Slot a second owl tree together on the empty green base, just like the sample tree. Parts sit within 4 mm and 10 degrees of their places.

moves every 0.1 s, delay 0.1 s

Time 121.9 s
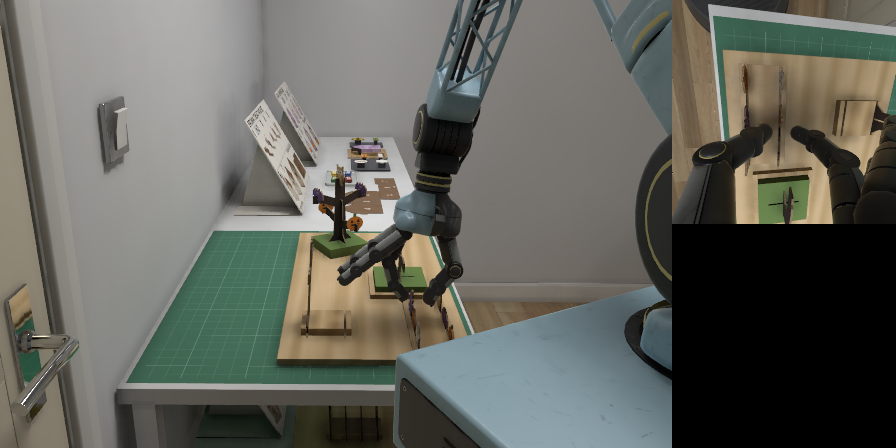C519 R538614497487598486401487503023t500473676i530625657m500519678r470625657e567449446

R500504500t500505500i500501499m500498501r500501499
R501512500m500498501
R501517500499500501500t500505500m500495500e498511510
R500516500t500505500m500494500e498511509
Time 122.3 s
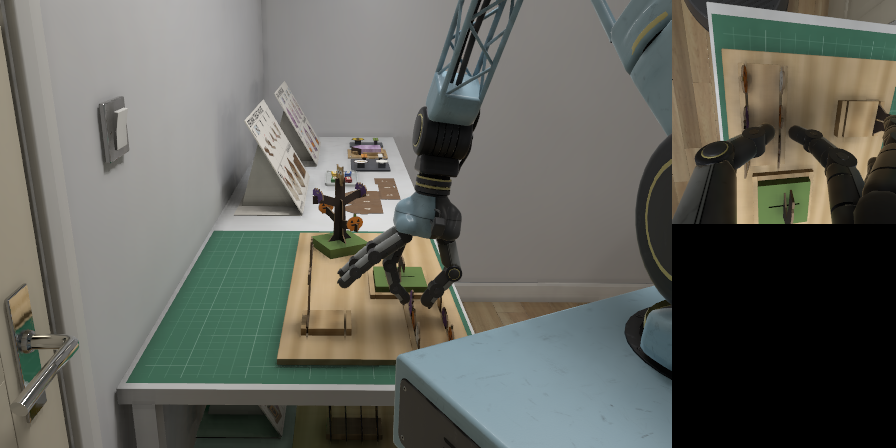C519 R538618497486598485401486503013t500477676i530625656m500513678r470625656e567452448

R500511500500500500500t500505500m500495500e499507506
R500507499t500505500m500495500
R500503500t500505500
Rt500505500
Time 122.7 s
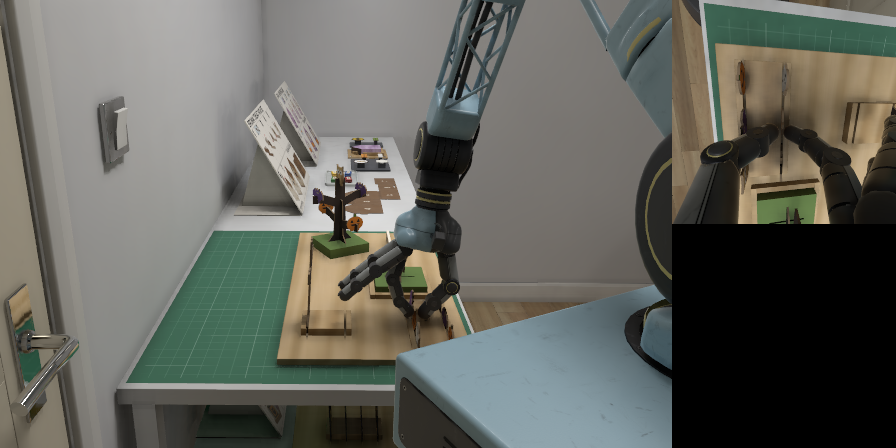C519 R538621497486598485401486503003t500482676i530625657m500509678r470625657e566455450

Rt500505500m500499500
Rt500504498i500499501m500492496r500499501
R500494501t500511494i500493506m500479489r500493506
R500484502500501500500t500518491m500468482
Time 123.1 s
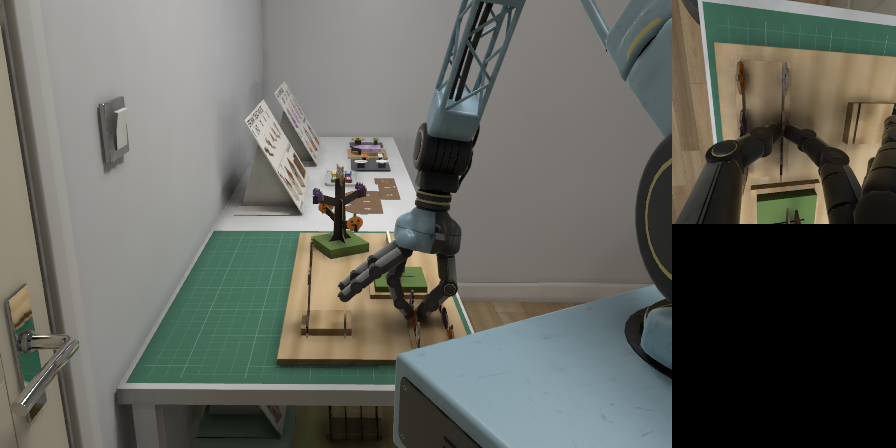C519 R538621497486598485401486503000t500486675i530623658m500507678r470623658e566454450

R500472507500506500500t500519490i500493506m500468481r500493506
R501463517500514500500i500492506r500492506
R501460527500521500500i500492506r500492506
R502464532499525500500i500492506r500492506
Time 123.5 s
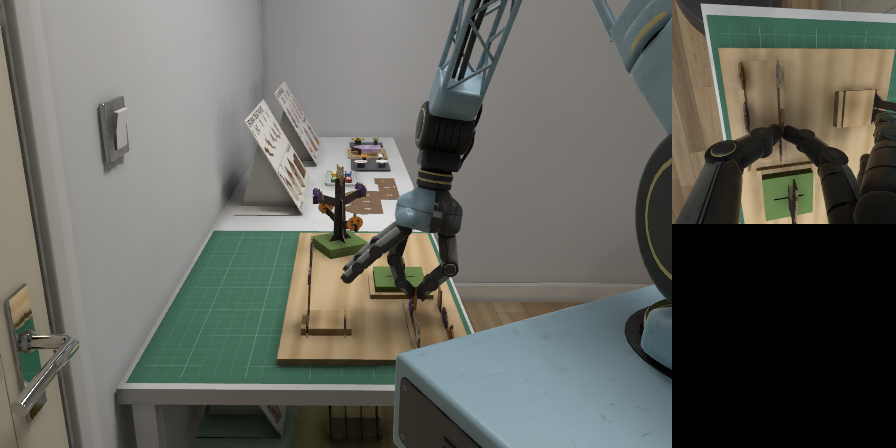C519 R538608502484598488402486517000t500486675i530615665m500506677r470615665e567447443

R502470534499527500500i500492505r500492505
R502475535499528501500i500492505r500492505
R502478535500527501500i500493504r500493504
R502482535500527500500i500493504r500493504
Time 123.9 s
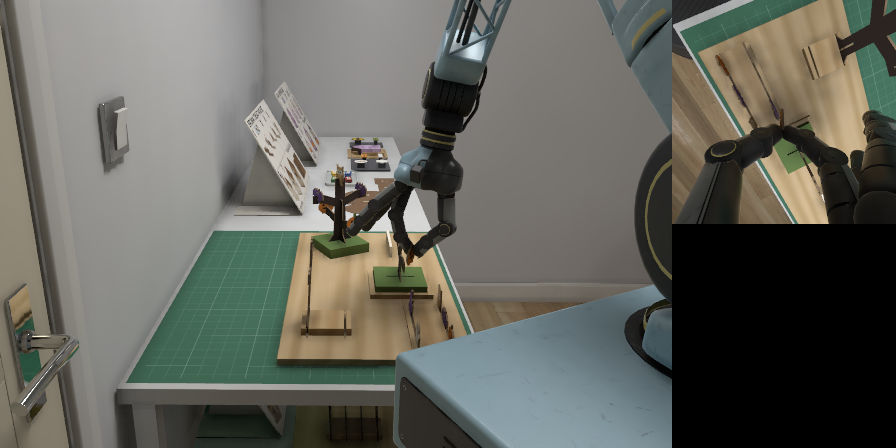C519 R539595519480598495420487559000t500486675i530605672m500506677r470605672e565445441

R501484535500528500500
R501486535500528501500i500495502r500495502
R502489535501527501500
R502492535501527500500i500497501r500497501e484510506
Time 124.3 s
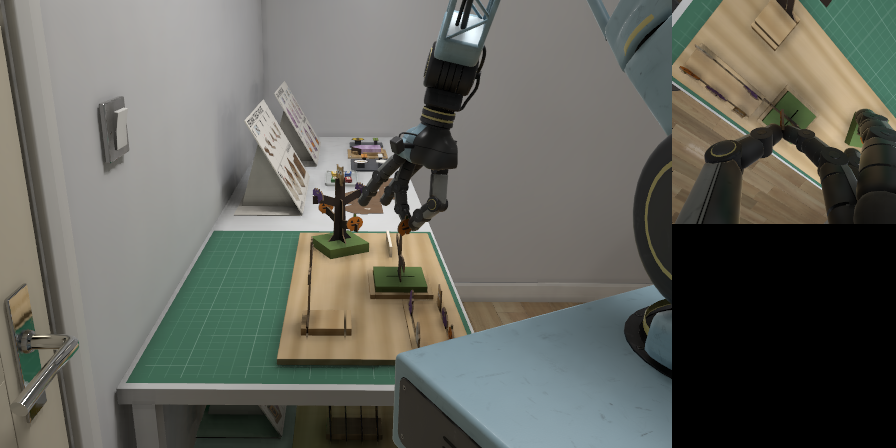C519 R539589533479598502447487584000t500486675i530599675m500506677r470599675e560447443

R501496535500527500500i500496501r500496501e481513507
R501500535500527500500
R502509532501526500500
R500519528501522500500
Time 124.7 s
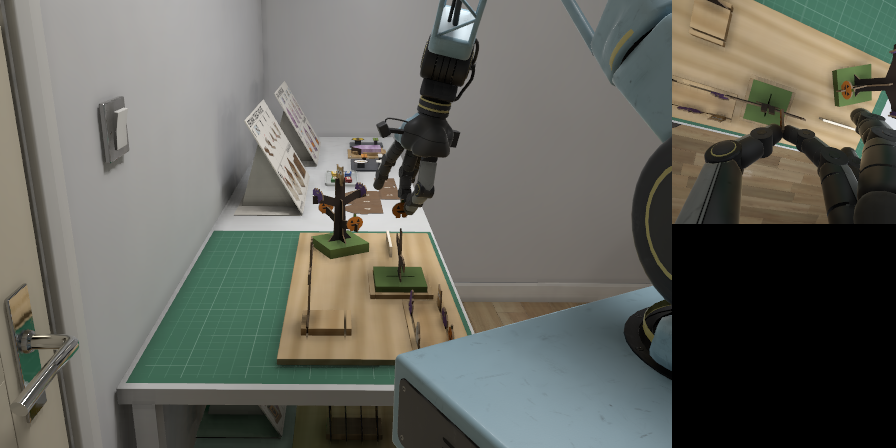C519 R539588548481598509485488598000t500486675i530594676m500506677r470594676e552455447

R500525519501515500500
R500526509501507500500
R501519502
hold
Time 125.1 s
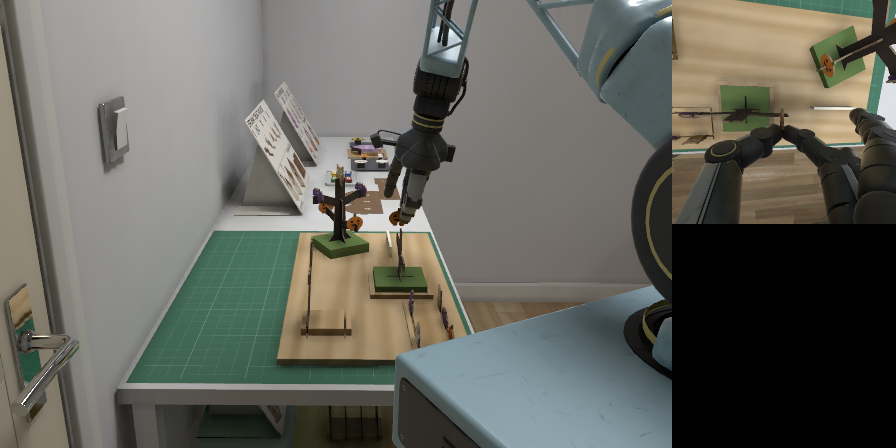C519 R539599555483598513503487599000t500486675i530594676m500506677r470594676e550462452

R500502499
R500500499501500500500
hold
R500500500
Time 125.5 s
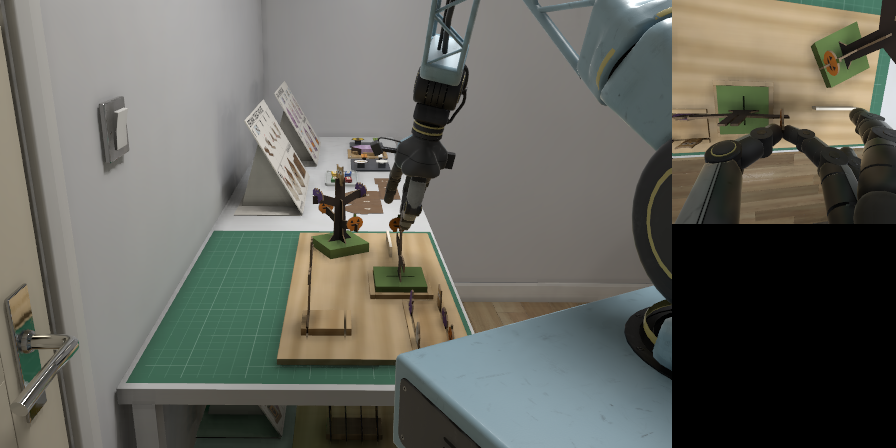C519 R539599555483598514503486599000t500486675i530594676m500506677r470594676e550462452

hold
hold
R500502501497500499500
R499504502495501497500
R498508503
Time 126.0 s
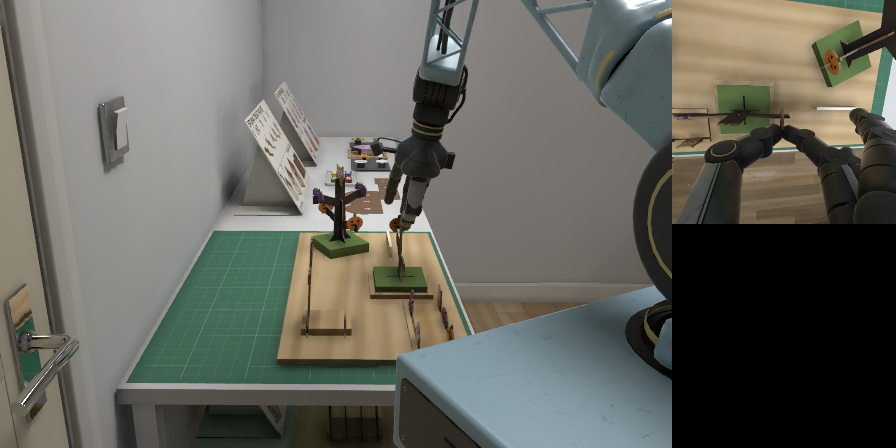C519 R539600555485598511504490599000t500486675i530594676m500506677r470594676e548465453

R499509501498500499500
R501511500
R501511500
R499506500
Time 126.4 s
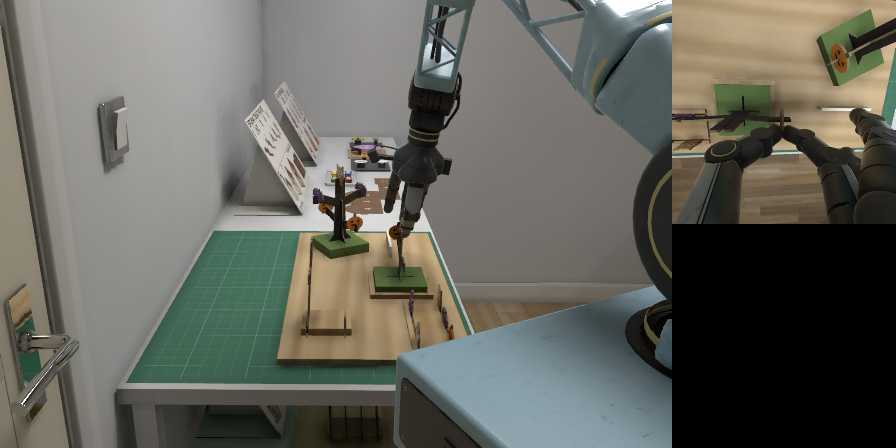C519 R539605556486599509503492600000t500486675i530594676m500506677r470594676e547468455

R500501500
hold
hold
hold
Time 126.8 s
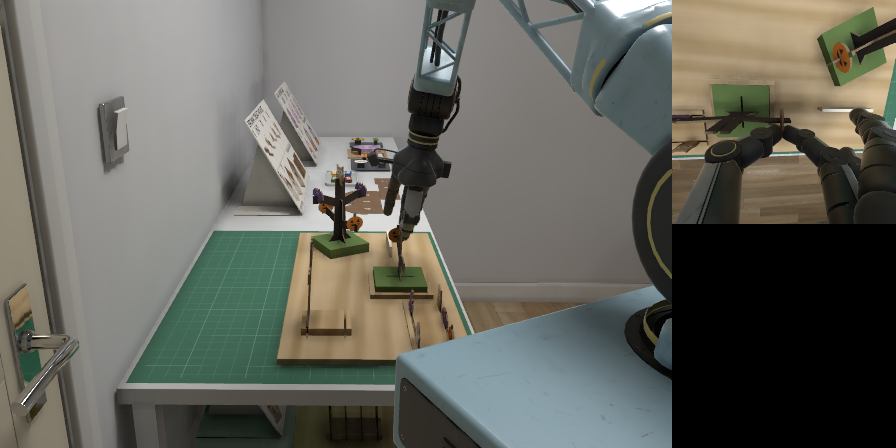C519 R539605556486599509503492600000t500486675i530594676m500506677r470594676e547468456

hold
Rt500510496m500484492
R500501500t500499500m500499500
Rm500501500
hold
Rt500500499m500500499
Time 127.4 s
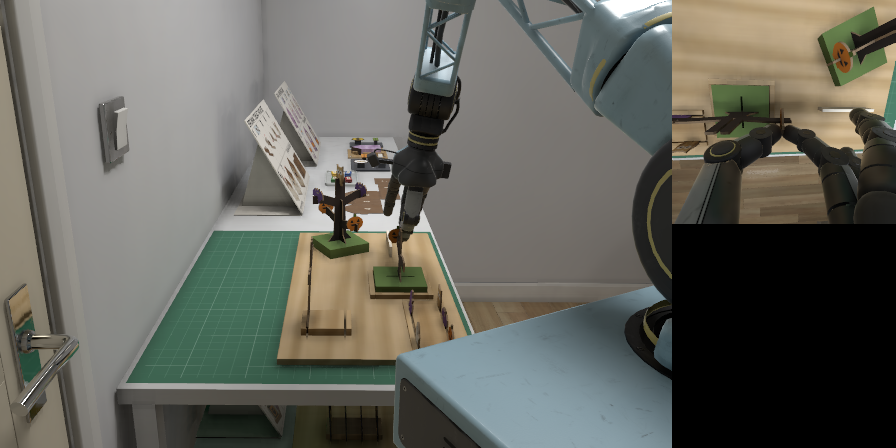C519 R539605556486599509503492600001t500485675i530594676m500508678r470594676e547469456

Rt500499500i500502499m500501500r500502499
Rt500495500i500506498m500505500r500506498
Rt500491501i500518491m500512500r500518491
Ri500518490m500510500r500518490
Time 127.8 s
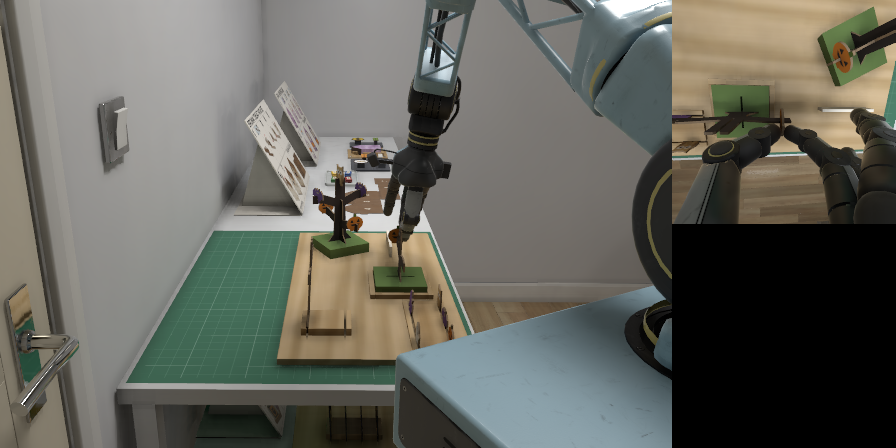C519 R539605556486599509503492600009t500481675i530601673m500513678r470601673e547469456

R500498499t500496500i500516490m500506500r500516490
R500488499t500499500i500514489r500514489
R500476499t500502500i500511491r500511491
R501470494500496500500i500508494r500508494
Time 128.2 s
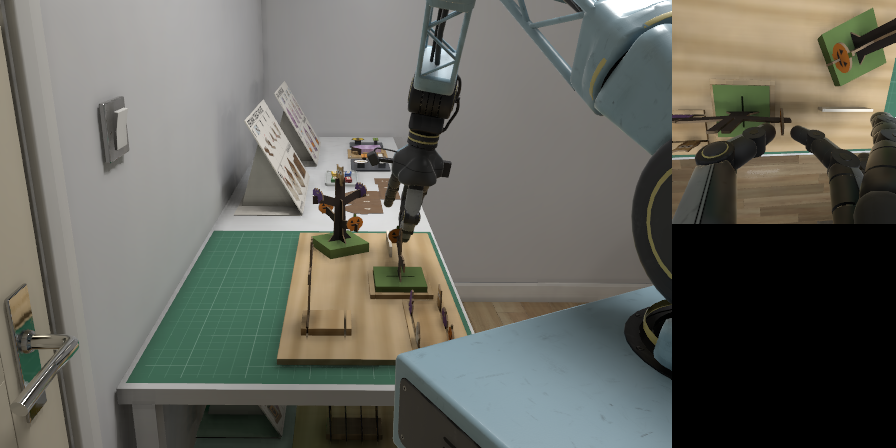C519 R539602555486599509504492600019t500477676i530619662m500519678r470618662e548466454

R502472486500491500500i500504497r500504497
R505480473500483500500
R507488461501476500500e515470481
R508494454501472501500
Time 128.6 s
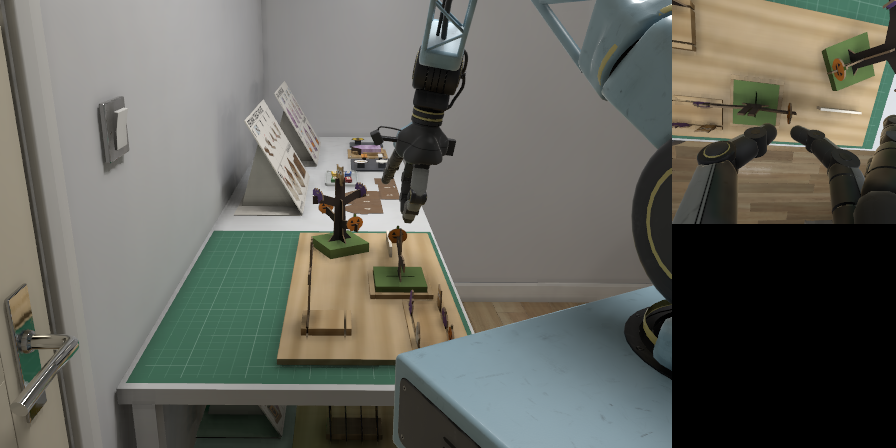C519 R541591545484598507480490597017t500478676i530624657m500519678r470624657e553454447

R507499453500471501500
R508502454500471500500
R507505454499471500500
R506506453499471501500
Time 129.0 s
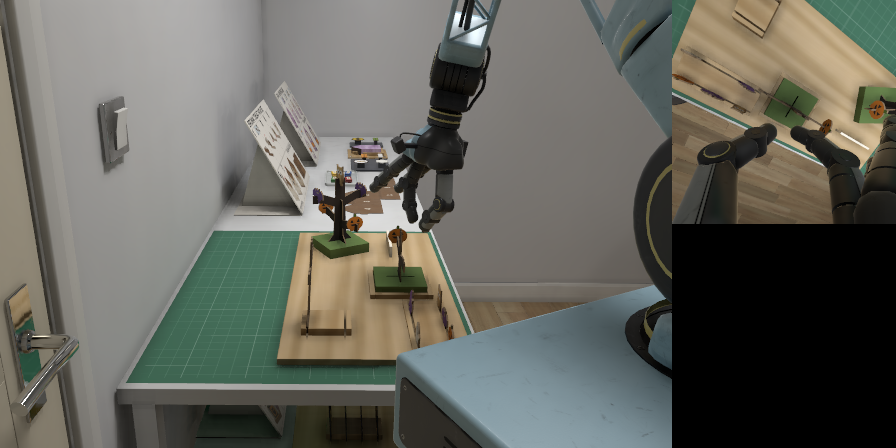C519 R544592527482598502445488583017t500478676i530624657m500519678r470624657e562444440

R507509454499471501500
R508511454499471501500
R507514454499471501500
R507517454499472501500
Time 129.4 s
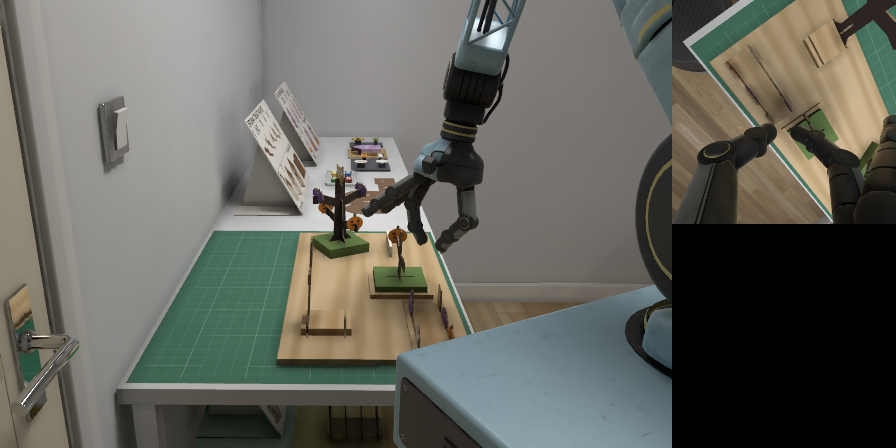C519 R547596507482598493415487551017t500478676i530624657m500519678r470624657e570439436

R507521454499472501500e511499499
R507527457499473501500e508504505
R506532463499477501500
R504531475499485500500
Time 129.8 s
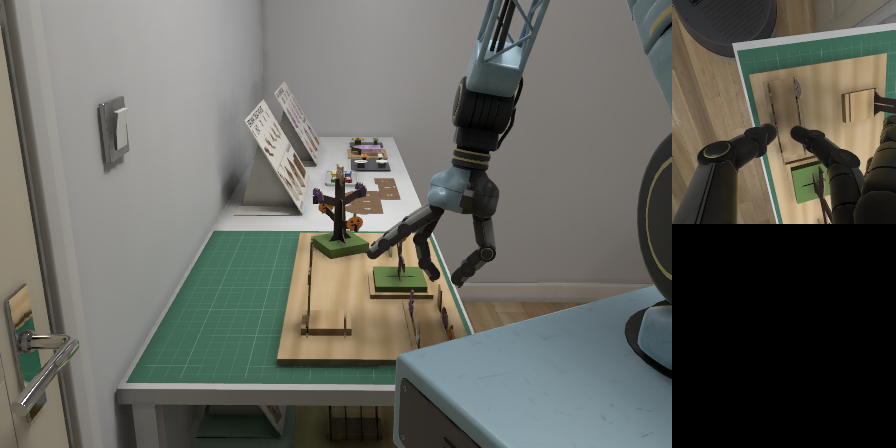C519 R551608486485598485401486509017t500478676i530624657m500519678r470624657e575440438

R502525487499492500500
R500514495
hold
R500500500
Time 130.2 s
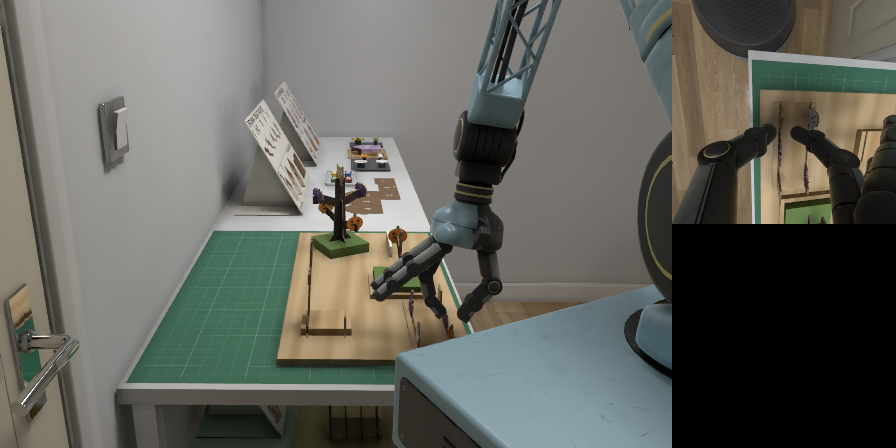C519 R551615482486598483401486502017t500478676i530624657m500519678r470624657e575444442

hold
hold
hold
R500490503
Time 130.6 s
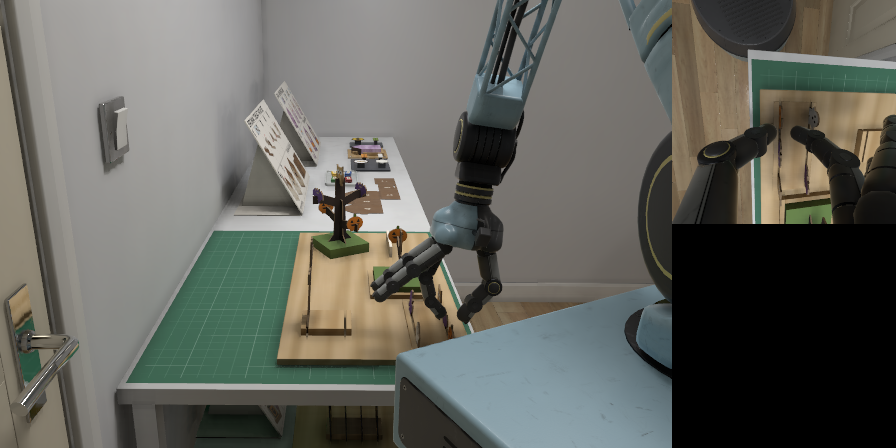C519 R551615482486598483401486503017t500478676i530624657m500519678r470624657e575444442

R501482510
R501487524500500501500
R501500536499501502500
R501512532499501502500
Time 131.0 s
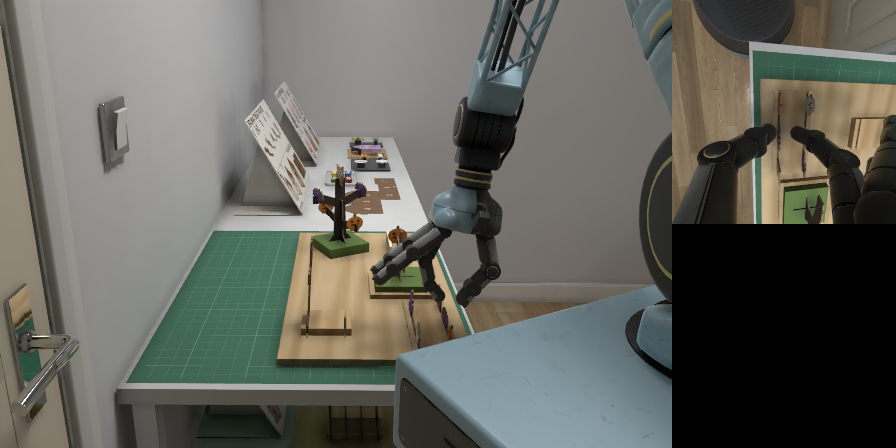C519 R551610492484597483401485503017t500478676i530624657m500519678r470624657e576445443

R501516519
R501510507
R500503503
hold
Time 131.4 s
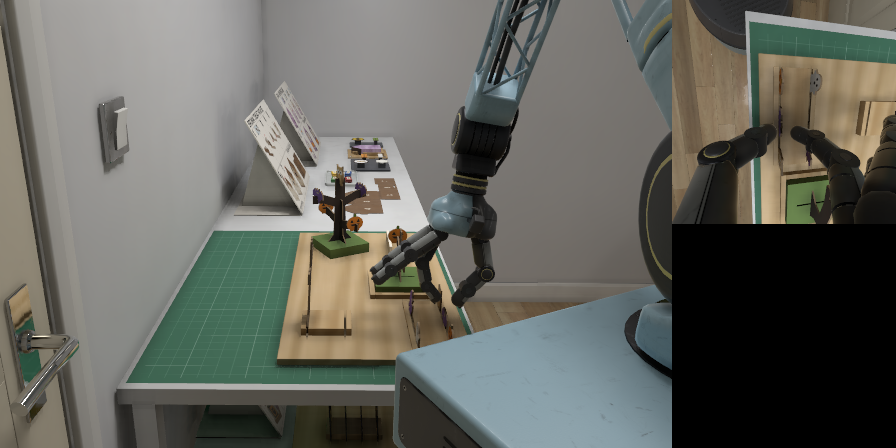C519 R552615497483597483401484503017t500478676i530624657m500519678r470624657e577450447

hold
hold
R500490496
R500482490
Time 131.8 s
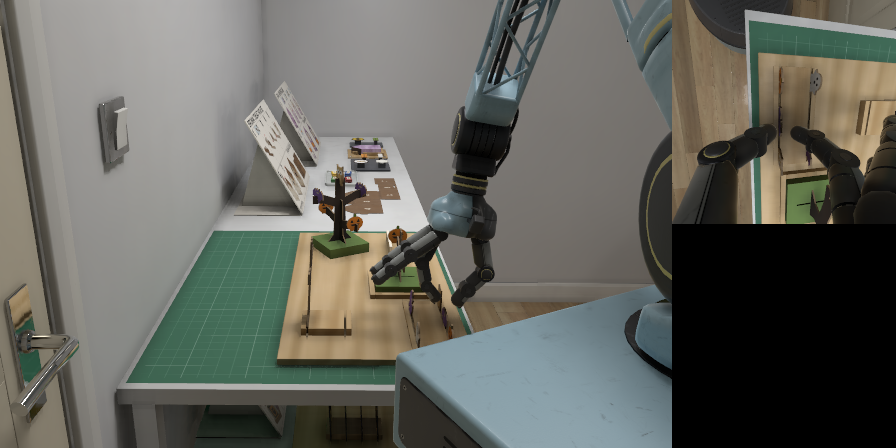C519 R552613496483597483401484503017t500478676i530624657m500519678r470624657e577449446

R499487475
R498500463500499499500
R499511469500499498500
R499515481
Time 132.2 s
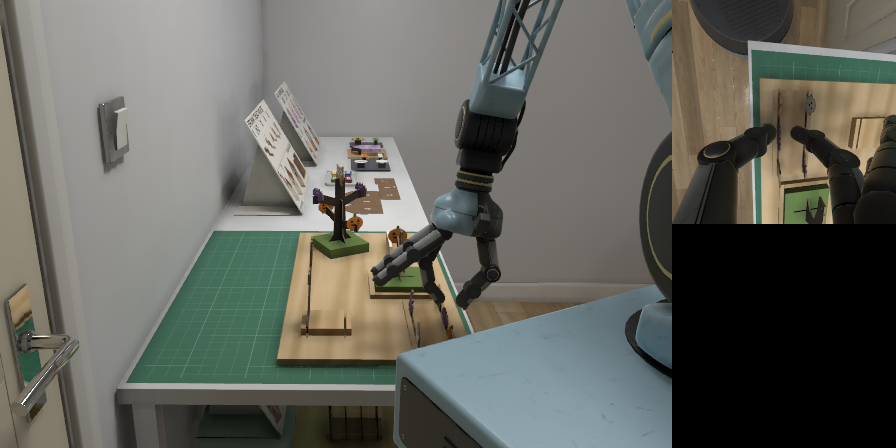C519 R551612484485597484401485503017t500478676i530624657m500519678r470624657e577443441

R500511492
hold
hold
hold
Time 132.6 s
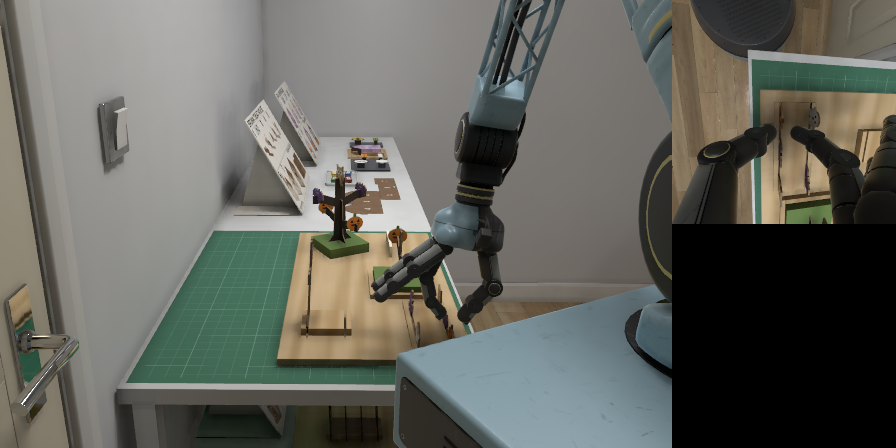C519 R551615482485597483401485503017t500478676i530624657m500519678r470624657e576444442

hold
hold
R500508500t500501500m500499500
R499515501499500500500t500505500m500496500
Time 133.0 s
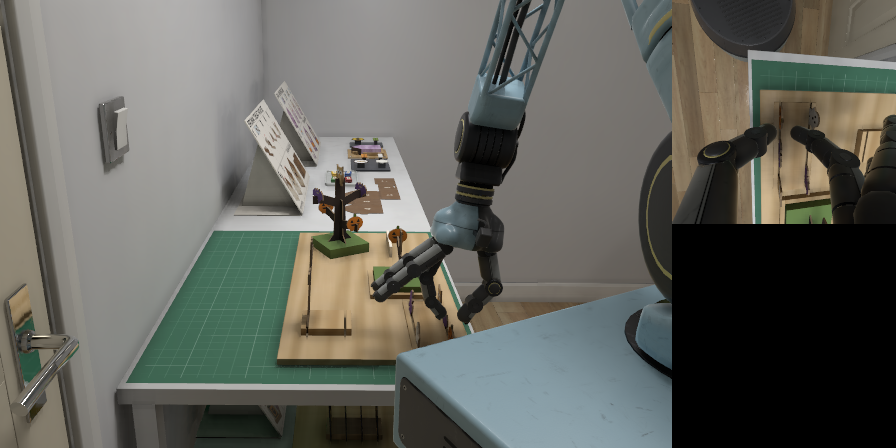C519 R551617482485597483401485503016t500479676i530624657m500519678r470624657e576445443

R499515501
R500511500m500496500
R500507499t500505500m500495500
R500505500e495503502
